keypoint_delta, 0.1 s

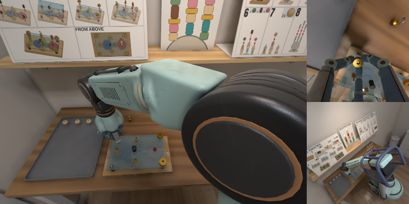R -153 460 302, 0 100 1, 100 0 0, 20, tips 0 -18 146, 17 7 147, -14 12 146. Base. Head -3 42. Camera 518, 0 67 74, 100 0 0

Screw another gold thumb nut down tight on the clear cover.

R500500501515500505485500495t500518490i474492485m517480486 B500500500
